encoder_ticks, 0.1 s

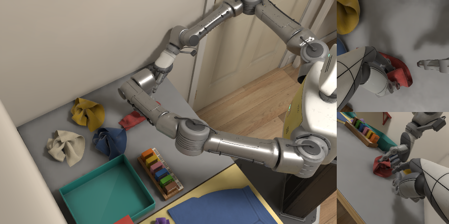R joints 73 59 -78 99 118 -26 -36, 688 -108 40, 12 32 -94, 32 88 34, 0, tips 27 86 101, 31 118 131, 5 44 71, -10 41 63. L joints 93 30 -99 53 -67 75 -129, 676 29 37, -60 -16 -78, -76 -20 62, 5, tips 17 -41 134, 25 -61 134, 6 -62 134, -11 -57 131. Torso joints 580. Base. Camera 452 919 1504, 9 -52 -85, -96 -26 6
2881,2724,1166,3179,3390,1756,1634,0,27,86,101,31,118,131,5,44,71,-10,41,63,3108,2390,923,2648,1281,2904,585,5,17,-41,134,25,-61,134,6,-62,134,-11,-57,131,580,0,0,2048

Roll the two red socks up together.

2880,2722,1170,3172,3392,1752,1631,0,28,86,102,32,119,131,6,43,70,-10,41,63,3099,2378,926,2609,1299,2926,577,0,18,-50,131,24,-57,133,6,-60,134,-11,-57,131,580,0,0,2048
